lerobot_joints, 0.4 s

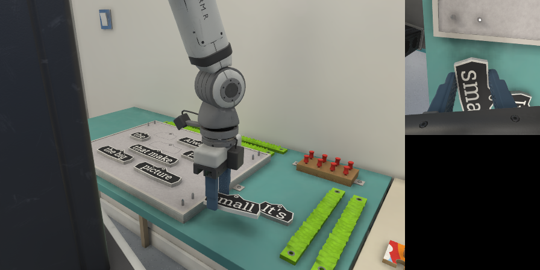R joints 100 21 139 -1 20 -123, 1 -339 855, 0 0 -100, 40 -92 0, 40. Torso joints 482. Base. Camera -386 -16 1183, 75 -55 -36, -59 -80 0
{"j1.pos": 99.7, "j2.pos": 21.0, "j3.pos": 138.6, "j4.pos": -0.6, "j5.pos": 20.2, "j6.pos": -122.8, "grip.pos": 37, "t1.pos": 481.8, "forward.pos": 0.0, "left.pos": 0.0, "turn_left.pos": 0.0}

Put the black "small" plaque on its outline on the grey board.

{"j1.pos": 83.4, "j2.pos": 19.7, "j3.pos": 135.4, "j4.pos": 0.7, "j5.pos": 25.0, "j6.pos": -104.4, "grip.pos": 31, "t1.pos": 481.7, "forward.pos": 0.1, "left.pos": 0.0, "turn_left.pos": 0.0}
